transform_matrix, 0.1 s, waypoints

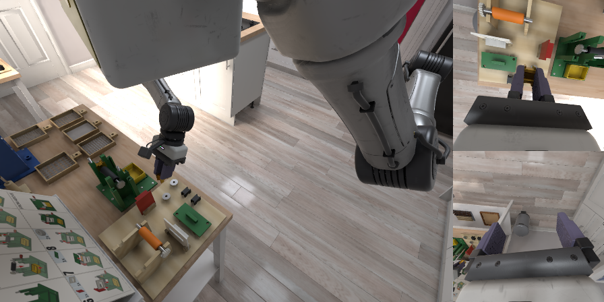R 575 -235 314, 3 7 -100, 52 -85 -5, 94. L -19 49 195, -45 -14 -88, -29 96 0, 19. Base. Camera -111 -393 721, 41 56 -72, 82 -57 3
right matrix: 0.853 0.522 0.027 0.575 0.519 -0.852 0.070 -0.235 0.059 -0.046 -0.997 0.314; gripper: 0.094
left matrix: -0.846 -0.290 -0.448 -0.019 -0.256 0.957 -0.137 0.049 0.468 -0.001 -0.884 0.195; gripper: 0.019
base: 0.000 0.000 0.000

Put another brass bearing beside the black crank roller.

right matrix: 0.853 0.522 0.027 0.575 0.519 -0.852 0.069 -0.235 0.059 -0.045 -0.997 0.314
left matrix: -0.845 -0.289 -0.450 -0.087 -0.255 0.957 -0.135 0.125 0.470 0.001 -0.883 0.195; gripper: 0.000
base: 0.000 0.000 0.001
